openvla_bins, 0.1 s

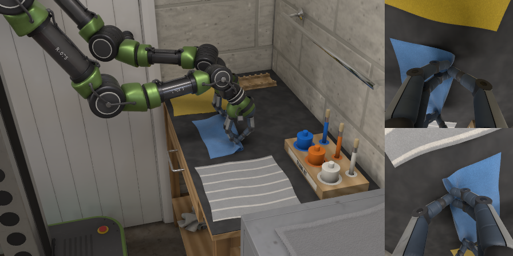R 157 33 1481, 4 85 53, -100 3 3, 0, tips 0 0 143, 12 11 146, -12 12 142. L 123 -54 1621, 4 85 53, 95 -19 23, 0, tips 0 6 141, 12 -6 143, -12 0 145. Base. Camera 1649, -5 -85 -53

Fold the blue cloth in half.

130 129 129 128 128 128 0 128 128 128 128 128 128 128 128 128 131 129 129 128 128 128 0 128 128 128 128 128 128 128 128 128 128 128 128
